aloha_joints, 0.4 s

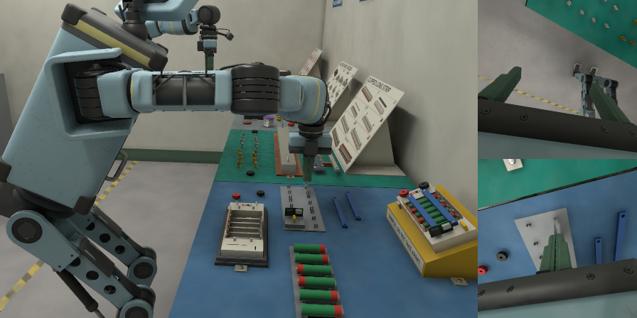R joints 125 26 -107 81 97 -77 -24, 582 -152 851, 0 -1 -100, 98 -22 0, 0. L joints 34 106 16 115 114 -101 29, 365 446 1071, 0 0 -100, 0 -100 0, 110. Torso joints 375. Base. Camera 220 -1155 1257, 16 93 -32, 99 -16 2
[0.592, 1.858, 0.280, 2.013, 1.991, -1.760, 0.511, 1.00, 2.182, 0.461, -1.869, 1.422, 1.696, -1.340, -0.414, 0.00, 0.375, 0.000, 0.000, 0.000]

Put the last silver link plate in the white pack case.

[0.592, 1.858, 0.279, 2.012, 1.991, -1.760, 0.511, 1.00, 2.260, 0.714, -1.879, 1.754, 1.654, -1.361, -0.335, 0.00, 0.375, 0.000, 0.000, 0.000]
